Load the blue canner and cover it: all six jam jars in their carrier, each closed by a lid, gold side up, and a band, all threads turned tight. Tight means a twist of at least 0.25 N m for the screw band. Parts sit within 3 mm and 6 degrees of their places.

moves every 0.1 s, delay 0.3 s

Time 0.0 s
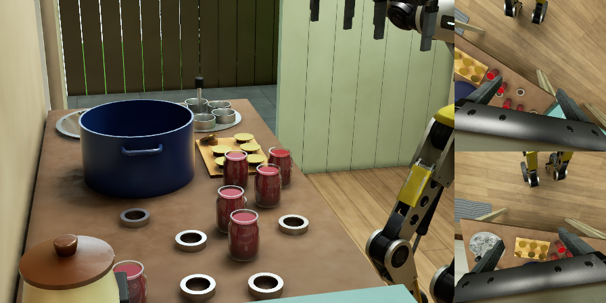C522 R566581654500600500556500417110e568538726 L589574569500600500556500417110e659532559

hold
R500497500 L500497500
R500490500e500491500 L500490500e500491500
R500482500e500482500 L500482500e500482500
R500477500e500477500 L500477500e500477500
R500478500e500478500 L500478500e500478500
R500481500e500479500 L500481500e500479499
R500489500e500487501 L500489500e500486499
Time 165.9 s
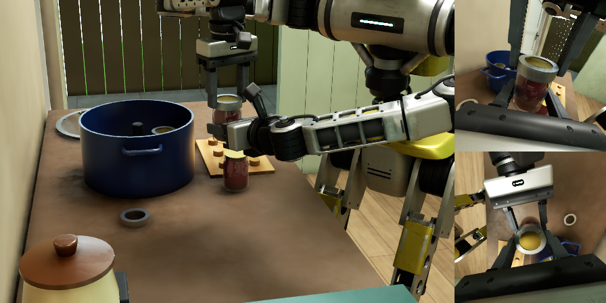C522 R504601557500600500412500452058e474560621 L502613560447517583584499554057e600583505

R500500500500556500500e501494500
R500499500501557500500
R500499500500557500500
R500499500500557500500
R500499500500557500500
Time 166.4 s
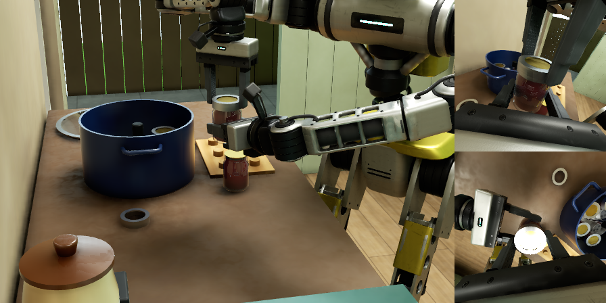C522 R504601557500600500414500551058e474558621 L502613560447517583584499554057e600583505

R500499500500557500500
R500499500500557500500e501493501
R501499500500555500500
R500499500500541500504
R500500499500524500490
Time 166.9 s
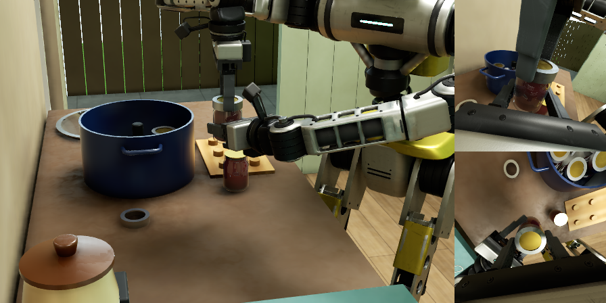C522 R503601557500600500500500600058e474557622 L502613560448517584585500553057e599583506

R500500500500511500500
hold
R499500500500501500504
hold
R500500500
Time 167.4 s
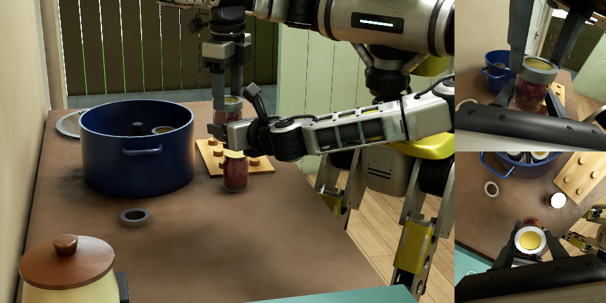C522 R504601557500600500547500588058e474555622 L502613560448517584585500553057e599583505

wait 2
L500499500500500501525
hold
L500500500500499500500
hold
L503501496500500500506
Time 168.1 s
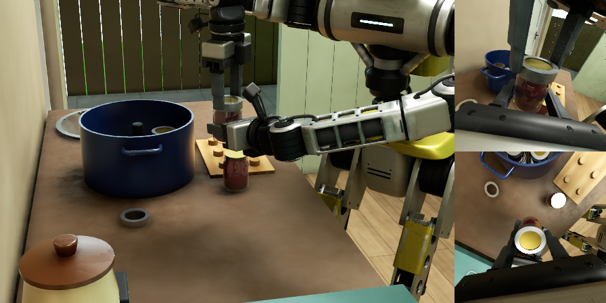C522 R504601557500600500548500588058e474555622 L502612560448517584585500553069e599583506

L507500490
L518500481e518495490
L533500473e532493484
R499497501 L545500474e543494482
R496493503 L552500484500500500500e550495484
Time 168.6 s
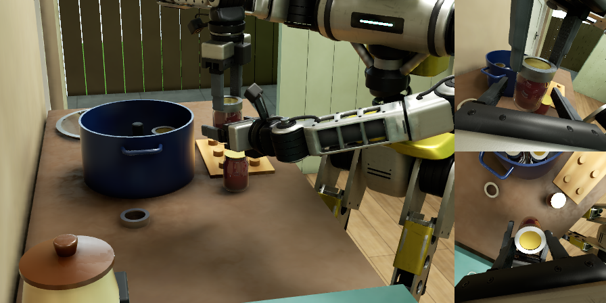C522 R504601557500600500548500588058e474555622 L503613558447517583585500553088e601583505

R488491510 L546500494e543496489
R476490519 L533500501
R466492525 L518500503
R461493528 L507500502
R460495530
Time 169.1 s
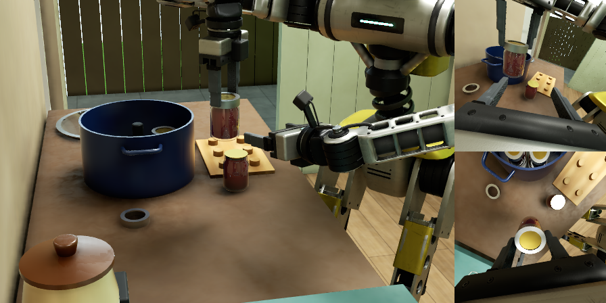C522 R501599558500600500548500588058e474554625 L525612548447517583584500554088e622580497

R460497531
R460498531
R460499530
R460499530e505502528
R460499530
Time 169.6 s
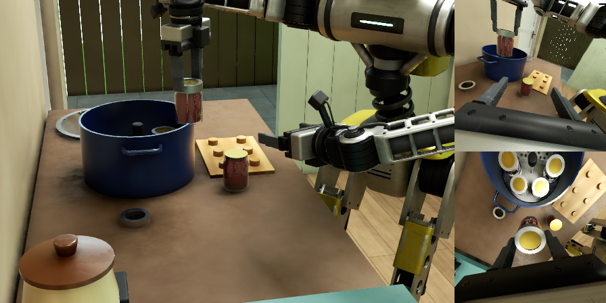C522 R481596573500600500548500588058e472557643 L530613549447517583584500554088e627580496

R460499530
R460500530500499500500
R460502530
R460502530
R461504529
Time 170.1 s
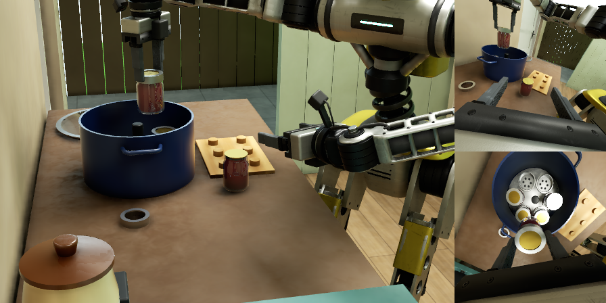C522 R459596589500600500548500588058e475560657 L530613549447517583585500553088e627580496

R464506527
R473508520
R484507511 L501500500
R493505505
hold
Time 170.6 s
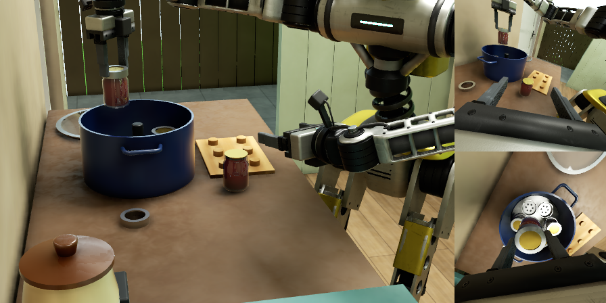C522 R438599605501600500547500588058e476562663 L530613549447517583584500554088e627580496

hold
hold
hold
hold
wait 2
R501507499
